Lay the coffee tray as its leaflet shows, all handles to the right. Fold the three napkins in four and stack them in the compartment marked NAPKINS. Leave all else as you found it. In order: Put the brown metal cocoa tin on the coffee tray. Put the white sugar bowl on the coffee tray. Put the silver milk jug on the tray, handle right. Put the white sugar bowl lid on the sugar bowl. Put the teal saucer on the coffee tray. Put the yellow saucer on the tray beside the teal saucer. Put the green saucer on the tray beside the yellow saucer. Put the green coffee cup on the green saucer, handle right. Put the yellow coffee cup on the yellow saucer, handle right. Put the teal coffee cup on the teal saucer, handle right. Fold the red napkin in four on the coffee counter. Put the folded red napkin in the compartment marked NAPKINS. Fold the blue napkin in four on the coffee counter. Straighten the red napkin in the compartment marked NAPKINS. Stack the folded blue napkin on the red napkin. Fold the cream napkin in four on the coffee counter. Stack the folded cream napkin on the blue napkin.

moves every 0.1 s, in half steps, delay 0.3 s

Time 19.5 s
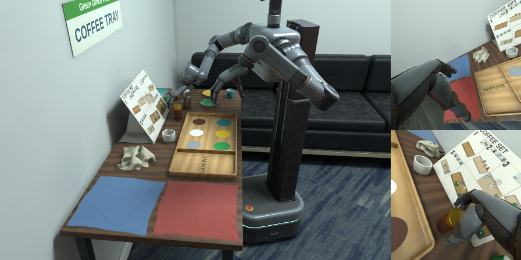C529 R475698676500600500411500454079t517499624i528595625m506595625r487540567e539628766 L532622535500600499598500519096t517513622i529394623m506393625r482393621e628628541

R500500500
hold
Ri500499500m500499500
Rt500504500i500495500m500495500
hold
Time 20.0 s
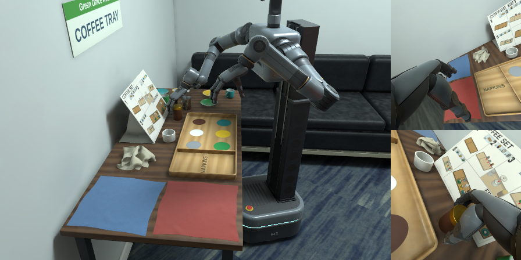C529 R475702676500600500411500454079t517499624i528595625m506595625r487540567e539631765 L532622535500600499598501519096t517513622i529394623m506393625r482393621e628627541

Rt500504500i500495500m500495500
Rt500504500i500495500m500495500
Ri500495500m500495500
Rt500503500i500495500m500495500
Rt500503500i500495500m500495500
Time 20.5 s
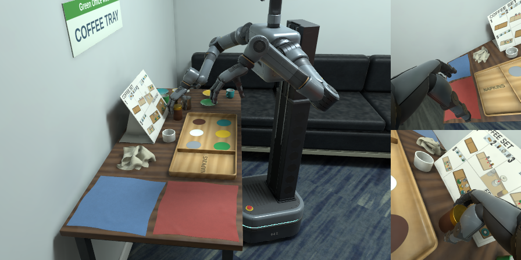C529 R475702676500600500411500454069t517503624i527589625m506589625r487540567e539631765 L532622535500600499598501519096t517513622i529394623m506393625r482393621e628627541

Rt500503500i500495500m500500499
Rt500504500i500495500m500502500
Ri500495500m500502500
Rt499504500i500495500
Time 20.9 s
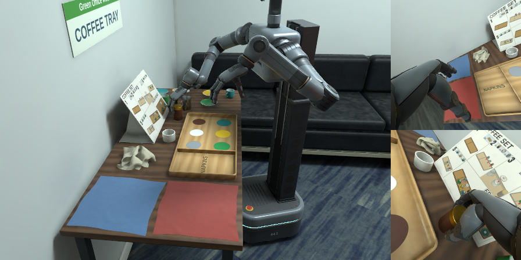C529 R475702676500600500411500454060t517507624i527583625m506583625r487540567e539631765 L532622535500600499598500519096t517513622i529394623m506393625r482393621e628627541

Rt499504500i500495500
Rt500504500i500499500
Rt501505500i500498500m500497500
Rt501512499i500494499m500493499r500500497
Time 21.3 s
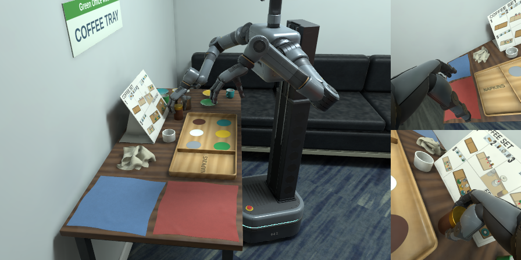C529 R475702676500600500411500454054t517511624i526578625m506585625r487540567e539631765 L532622535500600499598500519096t517513622i529394623m506393625r482393621e628627541

Rt502519497i499490498m500490498
Ri499489498r500500497
Rt502520497i499486498m500491499r500500497
Rr500500497
